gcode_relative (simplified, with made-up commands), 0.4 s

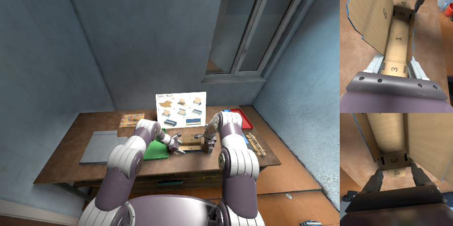R 519 -268 27, 2 -13 -99, 100 8 1, 77. L 506 -76 21, 5 -69 -72, -100 -6 -1, 63. Base. Camera 26 2 843, 72 2 -69, 3 -100 0

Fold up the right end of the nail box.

T1 G91 G1 X-1.2 Y8.7 Z11.3 A13.0 B1.3 C0.1 S74.5
T2 G91 G1 X0.0 Y-0.3 Z0.0 A0.0 B0.0 C0.0 S61.6
